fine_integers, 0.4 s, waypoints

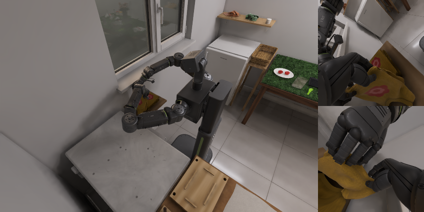R 532 122 975, 32 18 -93, 2 98 20, 4, tips 12 33 103, 18 49 105, 3 49 105, -11 45 103, -23 46 92. L 435 125 961, 29 5 -96, -9 100 3, 5, tips 13 -33 102, 18 -50 105, 3 -51 104, -11 -48 103, -23 -48 92. Base. Camera -248 799 1843, 43 -54 -72, -80 -60 -3
53197,12223,97541,727,28021,2730,375,1227,3252,10320,1830,4874,10506,310,4900,10528,-1055,4482,10300,-2330,4606,9176,43535,12543,96107,-1216,28443,600,464,1311,-3325,10220,1818,-5032,10470,301,-5066,10397,-1112,-4758,10295,-2325,-4814,9169,0,0,0

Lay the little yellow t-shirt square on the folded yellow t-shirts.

53210,9243,96122,693,27755,3804,0,1427,4454,9919,1754,4126,10229,329,4525,10389,-1032,4415,10236,-2326,4554,9177,43497,9624,94879,-1271,28322,1068,0,1353,-4048,9957,1771,-4434,10276,313,-4891,10324,-1086,-4737,10218,-2315,-4854,9170,-1,-4,-3
